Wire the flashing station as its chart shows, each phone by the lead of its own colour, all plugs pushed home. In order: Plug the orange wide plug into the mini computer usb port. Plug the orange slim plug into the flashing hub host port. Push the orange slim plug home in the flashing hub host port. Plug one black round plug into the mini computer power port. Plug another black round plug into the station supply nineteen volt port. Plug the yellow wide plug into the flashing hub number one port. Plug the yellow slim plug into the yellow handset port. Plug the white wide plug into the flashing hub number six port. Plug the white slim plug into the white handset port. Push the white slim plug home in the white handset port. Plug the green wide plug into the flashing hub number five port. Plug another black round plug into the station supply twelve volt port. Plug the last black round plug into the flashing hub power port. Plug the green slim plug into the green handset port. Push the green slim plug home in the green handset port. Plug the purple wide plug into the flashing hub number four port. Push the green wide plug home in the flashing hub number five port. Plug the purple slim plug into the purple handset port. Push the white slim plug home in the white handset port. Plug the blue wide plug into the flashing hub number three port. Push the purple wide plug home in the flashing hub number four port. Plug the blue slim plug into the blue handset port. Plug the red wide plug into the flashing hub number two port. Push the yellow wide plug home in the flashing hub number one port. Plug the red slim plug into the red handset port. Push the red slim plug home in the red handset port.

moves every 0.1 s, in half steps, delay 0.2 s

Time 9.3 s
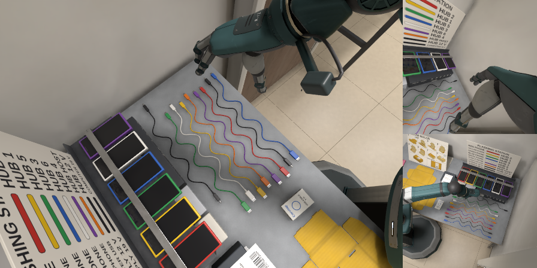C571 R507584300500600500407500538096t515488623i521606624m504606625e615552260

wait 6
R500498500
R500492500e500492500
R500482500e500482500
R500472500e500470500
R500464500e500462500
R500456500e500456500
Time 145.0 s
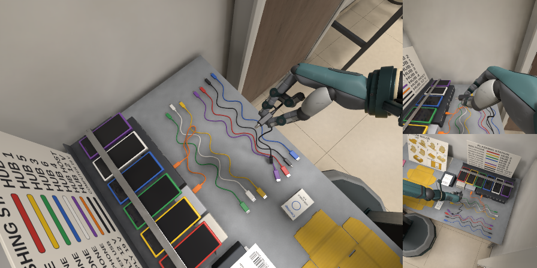C571 R523586283437571469456500590000t513535625i516556626m507545564e629489252

R465550535t502516495i502485495m500500499
R463552532500502500500t502517495i502484494
R462552530500502500500i502483493
R464552529
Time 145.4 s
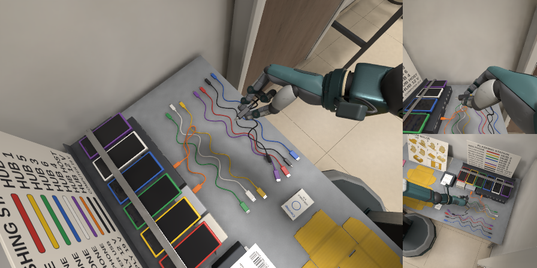C571 R516596290436571471458500591000t513536625i517556627m507545563e619497258

R463552527501502502500t504517494
R460554527
R456560524
R452568520500500500500
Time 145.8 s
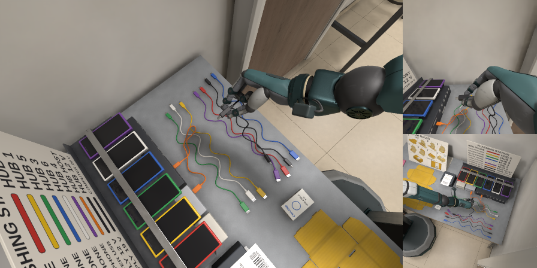C571 R506609296435571471459500591000t512536625i517555626m507545563e610508262

R449576515
R445582512
R448576510501498502500
R467548507
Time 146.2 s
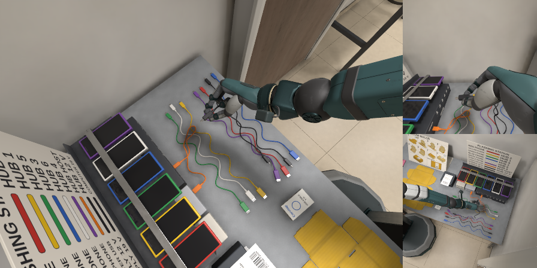C571 R496623300436571471459500591000t513536625i517556626m507545563e601522266

R489518504
hold
Rt504513496i501488496
Rt503509497i500492497
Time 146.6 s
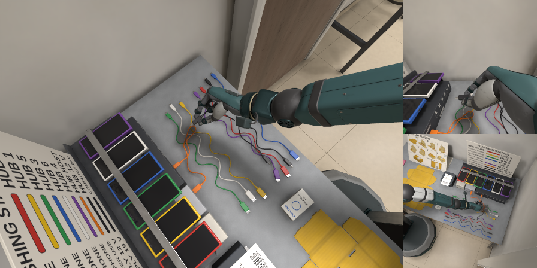C571 R490632301436571471458500591000t513536625i517556626m507545563e596535267

R502504495t504510497m500500501
R510524469496500502500i501491497
R517548440493498504500t502510497m500500502
R521562422491498505500
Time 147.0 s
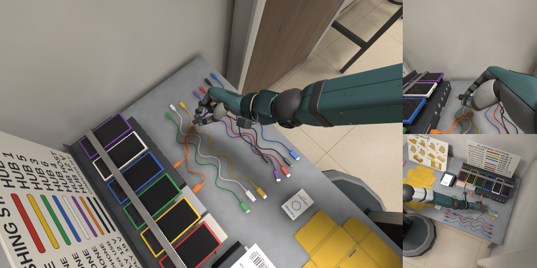C571 R490632300435570471458500591000t514536625i516557626m507545563e596535267

R522562419489496506500
R523558417490496508500
R524552414490496508500
R524548411489494506500
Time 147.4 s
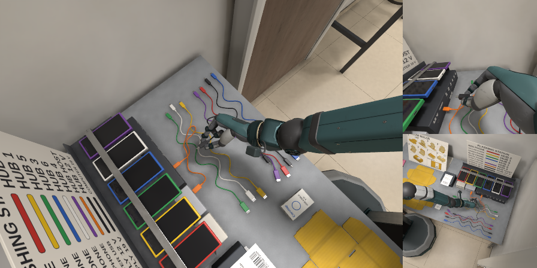C571 R495644285434566465456504590000t515536625i516557626m507545565e594539263

R523546410489494506500t500509498i502490497
R521558418489494506500
R517568431491496505500
R508566448492496502500
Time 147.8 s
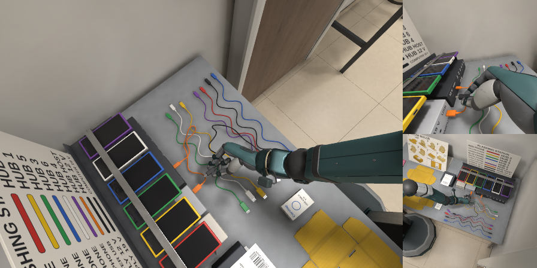C571 R500654267432560458453508588000t514535625i516557626m507545565e590544256

R500552459496496500500
R496536472498496501500
R491526480
R487520484498498501500
